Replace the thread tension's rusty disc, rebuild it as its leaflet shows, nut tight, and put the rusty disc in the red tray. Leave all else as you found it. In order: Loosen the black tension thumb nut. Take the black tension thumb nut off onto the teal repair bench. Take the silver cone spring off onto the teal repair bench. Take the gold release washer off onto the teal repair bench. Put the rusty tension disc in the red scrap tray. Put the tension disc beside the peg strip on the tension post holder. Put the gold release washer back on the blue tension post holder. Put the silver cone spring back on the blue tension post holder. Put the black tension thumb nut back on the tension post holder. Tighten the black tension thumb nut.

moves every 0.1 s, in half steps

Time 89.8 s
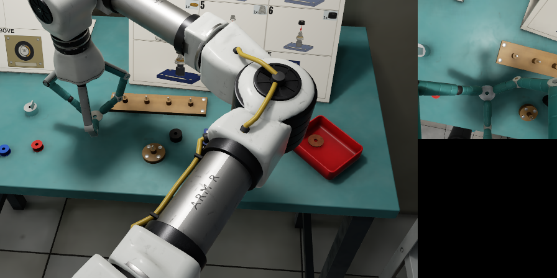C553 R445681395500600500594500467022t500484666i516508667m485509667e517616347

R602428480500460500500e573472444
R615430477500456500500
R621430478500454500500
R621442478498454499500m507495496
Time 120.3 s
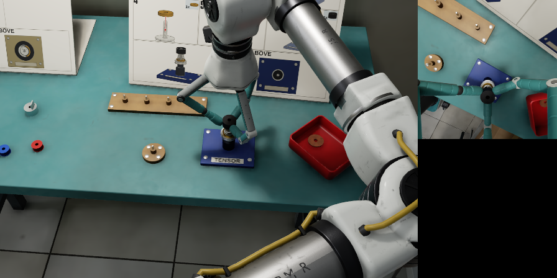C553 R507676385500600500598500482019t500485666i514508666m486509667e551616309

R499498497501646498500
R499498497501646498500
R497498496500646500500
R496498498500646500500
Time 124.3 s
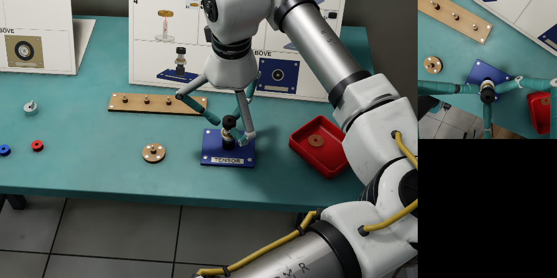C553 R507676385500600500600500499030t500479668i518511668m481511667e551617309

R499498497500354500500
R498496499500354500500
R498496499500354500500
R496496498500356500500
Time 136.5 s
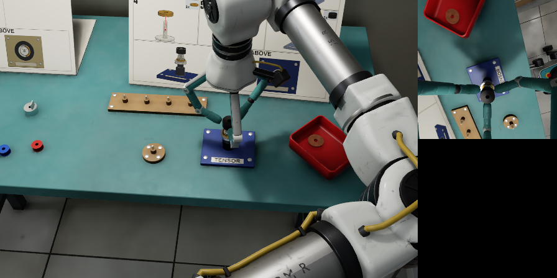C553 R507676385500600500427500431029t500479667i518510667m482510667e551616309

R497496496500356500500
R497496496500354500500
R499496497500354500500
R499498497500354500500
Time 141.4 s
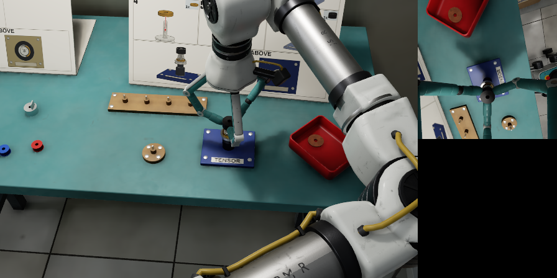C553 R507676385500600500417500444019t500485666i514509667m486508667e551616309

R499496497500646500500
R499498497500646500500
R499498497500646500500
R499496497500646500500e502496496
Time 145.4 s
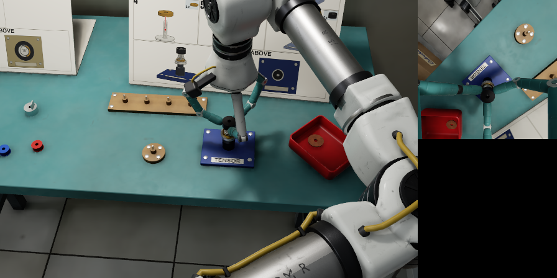C553 R507676385500600500478500598022t500483668i515509668m486508668e551616309

Rt500508495i491495494m508496495
R496496498i491494495
Rt500506497i492495496
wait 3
R496494498
hold
hold
R496494498501546498500
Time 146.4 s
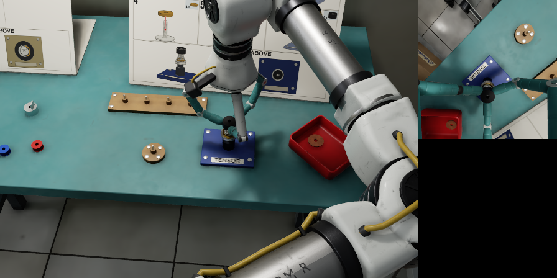C553 R507676385500600500479500598020t500484667i514508667m486508667e551616309

R496494498500592500500
R496494498500630500500
R496494498500644500500t500507497i492495496
R496494498500646500500t500508496i491494495m509495495
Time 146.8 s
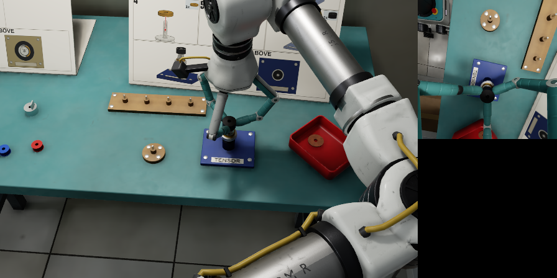C553 R507676385500600500546500589020t500484667i514508667m486508667e551617309

R496496498500648500500t500509496i490494494m510494494e501496498
R496496498500648500500t500509495i489493494m511494493
R496494498500648500500
R496494498500648500500
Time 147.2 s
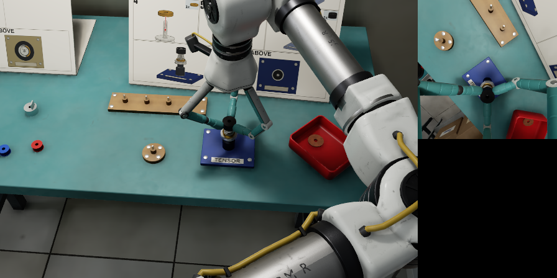C553 R507676385500600500597500525019t500484667i514508667m486508667e551616309

R496496498500646500500
R496496498500646500500
R498496499500646500500e500496500
R498496499500648500500
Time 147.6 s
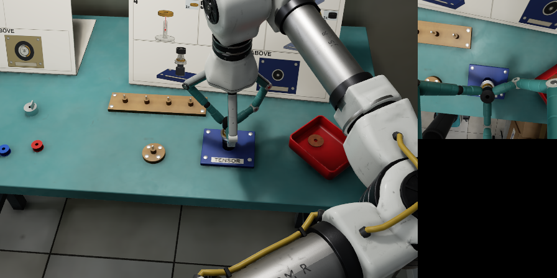C553 R507676385500600500584500445019t500484667i514509667m486508667e551617309

R498496499500648500500
R498496499500648500500
R498496499500648500500
R498496499500648500500
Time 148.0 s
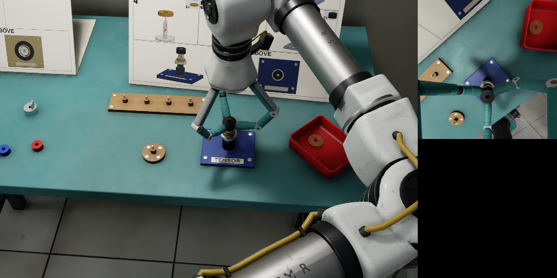C553 R507676385500600500515500401019t500484667i514508667m486508667e551616309

R498496499500648500500e501498498
R498496499500648500500
R499496497500648500500
R499496497500648500500
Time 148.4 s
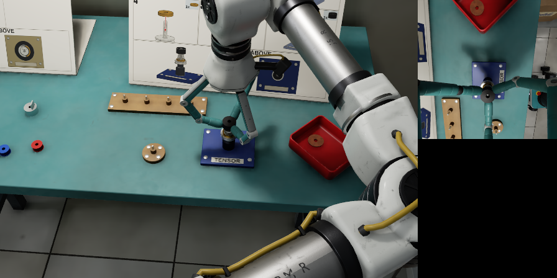C553 R507676386500600500436500423020t500484667i516507667m488510667e551616309

R499496497500640500500t500508496i487495494m509491493
R497496496500602500500
Ri486499493m508488493
hold
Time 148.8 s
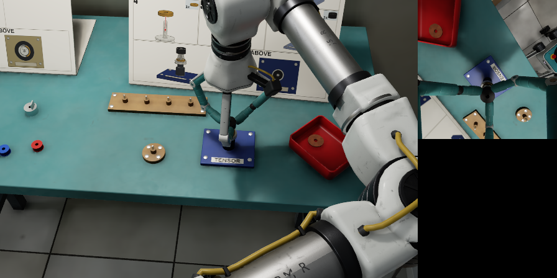C553 R507676385500600500406500466020t500484667i516505667m488511667e551616309

Ri485500493m507488493
hold
hold
Ri485501493m507487493
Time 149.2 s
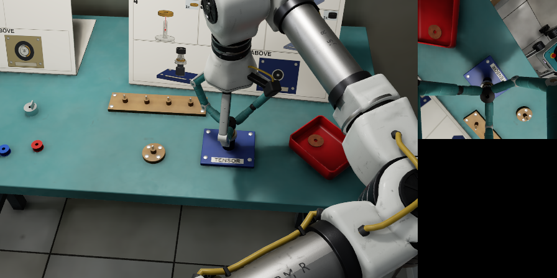C553 R507676385500600500406500467019t500484667i516505667m488511667e551616309

Rt500506497i489499495m506492495
R496494498500500500500t500502499i496500499m502497499e502494496
R496494498500496500500t500499500i501499500m500501500
R497494496500494500500t500499500i502500500m499501500
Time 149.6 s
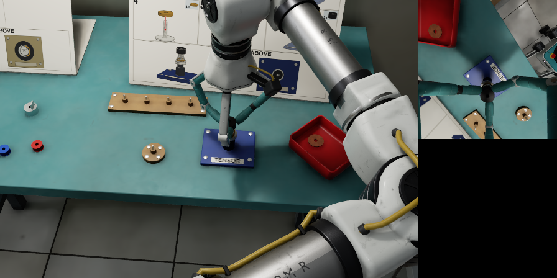C553 R507676385500600500406500466022t500483667i517505668m487511667e551616309

R499492497500492500500t500499500m498501500
R499480497t500498500i502501500m498501500
R499466497t500495500i504504500m495502500
R496446498t500489500i508507500m490504500
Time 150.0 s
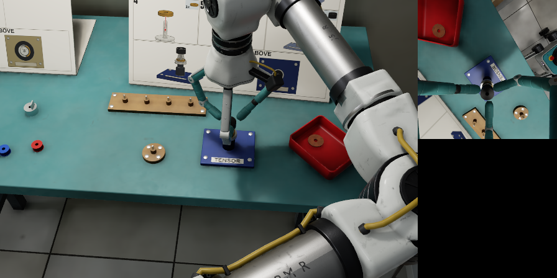C553 R507673385500600500407500463031t500478667i521508667m483513667e551615309

R496430498i506507500m491503500
R496412498m494501500
R497400496i501502500
R497390496
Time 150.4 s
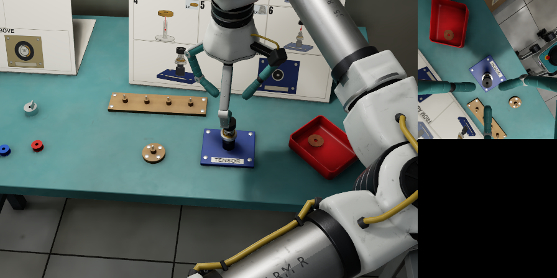C553 R506659385500600500407500463046t500470667i526514668m475515667e550612311

R499392497
R498412499
R498440499
R497468496
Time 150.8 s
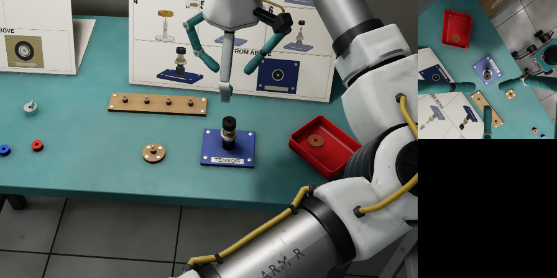C553 R507646385500600500407500463046t500470667i526514668m475515667e547607314

hold
R497494496
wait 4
R499500497
hold
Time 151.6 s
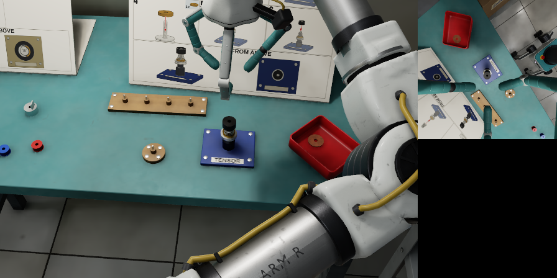C553 R507645385500600500407500463046t500470667i526514668m475515667e547607314

hold
hold
hold
hold
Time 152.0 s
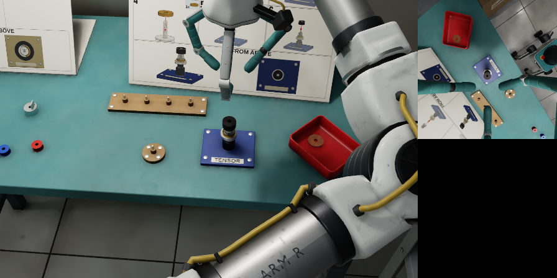C553 R507645385500600500407500463046t500470667i526514668m475515667e547607314

hold
hold
hold
hold
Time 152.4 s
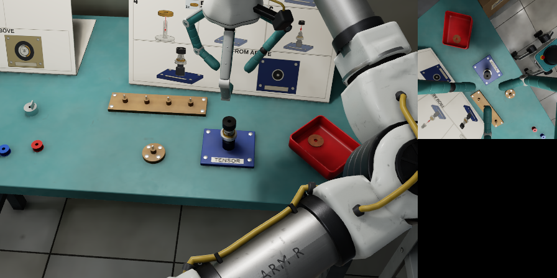C553 R507645385500600500407500463046t500470667i526514668m475515667e547607314

done
